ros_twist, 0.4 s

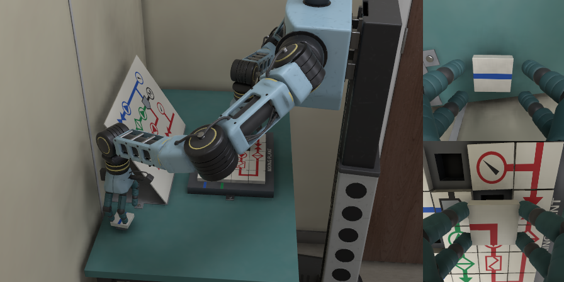R 240 -74 859, 0 0 -100, -99 -12 0, 43, tips 18 -29 130, 19 30 131, -19 30 131, -19 -29 131. L 492 320 845, 0 0 -100, 3 100 0, 54, tips 19 35 131, 19 -35 131, -19 -35 131, -19 35 131. Base. Camera 21 1350 1808, 18 -81 -56, -98 -21 -1

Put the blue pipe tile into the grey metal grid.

right_twist: {linear: {x: -0.001, y: -0.001, z: -0.002}, angular: {x: 0.00, y: 0.00, z: 0.00}}
right_gripper: {position: 0.028}
right_thumb: {thumb_x: 0.000, thumb_y: 0.000, thumb_z: 0.000}
right_index: {index_x: 0.000, index_y: 0.000, index_z: 0.000}
right_middle: {middle_x: 0.000, middle_y: 0.000, middle_z: 0.000}
right_ring: {ring_x: 0.000, ring_y: 0.000, ring_z: 0.000}
left_twist: {linear: {x: 0.000, y: 0.000, z: 0.000}, angular: {x: 0.00, y: 0.00, z: 0.00}}
left_gripper: {position: 0.053}
left_thumb: {thumb_x: 0.000, thumb_y: 0.000, thumb_z: 0.000}
left_index: {index_x: 0.000, index_y: 0.000, index_z: 0.000}
left_middle: {middle_x: 0.000, middle_y: 0.000, middle_z: 0.000}
left_ring: {ring_x: 0.000, ring_y: 0.000, ring_z: 0.000}
cmd_vel: {linear: {x: 0.000, y: 0.000}, angular: {z: 0.000}}
